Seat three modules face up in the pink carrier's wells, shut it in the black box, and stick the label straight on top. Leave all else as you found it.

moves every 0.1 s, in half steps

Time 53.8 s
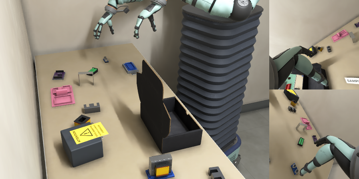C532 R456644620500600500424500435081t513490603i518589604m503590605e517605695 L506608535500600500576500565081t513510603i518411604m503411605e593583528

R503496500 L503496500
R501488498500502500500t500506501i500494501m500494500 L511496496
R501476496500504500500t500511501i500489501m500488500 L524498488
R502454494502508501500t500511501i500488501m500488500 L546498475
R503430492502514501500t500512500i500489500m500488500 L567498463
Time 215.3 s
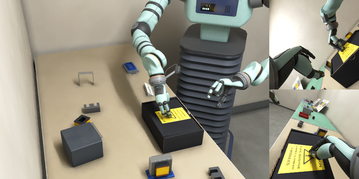C532 R526665475534594494480500402000t514539604i518545606m504535601e502622573 L565648470446568451565571527032t513492605i513430605m506463562e670608519

R472504497
R477504498
R483504500
hold
hold
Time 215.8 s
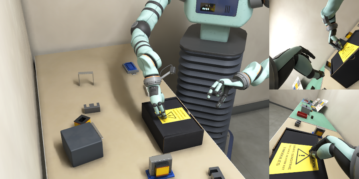C532 R522665473534594494480500402000t514539604i518545606m504535601e502621572 L565648470446568451565571527032t513492605i513430605m506463562e670608519

hold
hold
hold
L496498502
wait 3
R496498502
R496490505i499492497m500503503
R501476516t500500499i499498498m499509503
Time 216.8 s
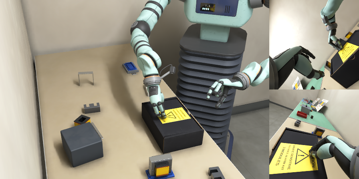C532 R522665473533594494480501402000t513539603i518545606m504537602e501621573 L565648470446568451565571527032t513492605i513430605m506463562e669608519

R505464534t500486501i500511500m499517503
R511458556t499477501i500516500m499526504
R515454574t499478501i500514500m500520502
R517454588i500511500m500513500
R519458592t500493500
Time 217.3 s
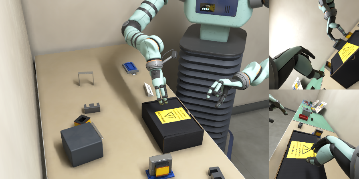C532 R525654489533594493480500402030t512518604i518560605m503561606e490623585 L565648470446568451565571527032t513492605i513430605m506463562e670608519

R519460589
R517464580
R515472561
R510482540
R506490519
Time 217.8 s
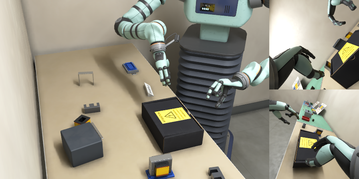C532 R529647507533594493480500402036t512515604i518563606m503563605e482624595 L565648470446568451565571527032t513492605i513430605m506463562e670608519

hold
hold
R500498503
hold
hold
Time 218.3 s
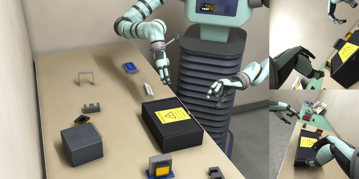C532 R529646507534594494480500402036t512515604i518563606m503563605e482623596 L565648470446568451565571527032t513492605i513430605m506463562e670608519

hold
hold
hold
hold
hold
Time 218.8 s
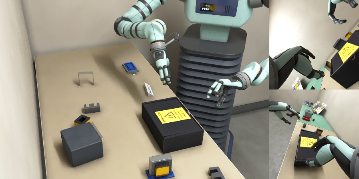C532 R529646507534594494480501402036t512515604i518563606m503563605e482623596 L565648470446568451565571527032t513492605i513430605m506463562e670608519

done
